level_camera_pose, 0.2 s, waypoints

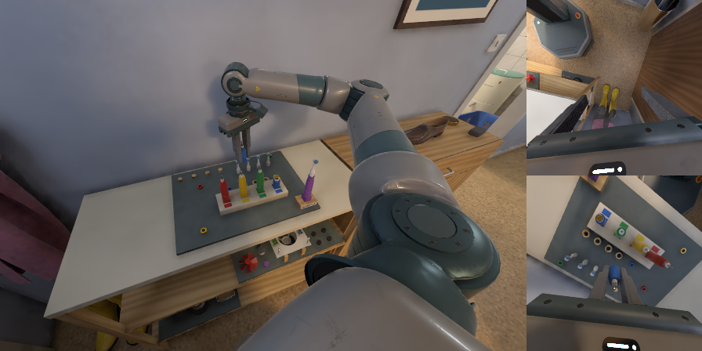R -71 444 554, 0 100 1, -70 1 -72, 25. L -633 337 -117, 0 100 0, -72 0 -70, 128. Base. Head -44 44. Camera 594, 0 70 72, 100 0 0
R482611389500600501430501428025 L342584221500600500428500430128 B500500500 E500500

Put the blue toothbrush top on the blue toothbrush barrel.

R498608383500600500445500416000
